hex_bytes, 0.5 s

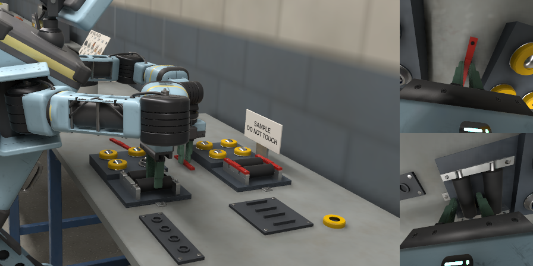R -89 516 1310, -1 100 -1, -44 1 90, 46. L -16 544 1567, 0 100 -1, 90 1 44, 13. Base. Camera 564, 2 28 96, 100 -6 0

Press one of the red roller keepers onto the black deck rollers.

58246B5B87FB7FC8675DD6835EC4837F97F9984FFF800800800
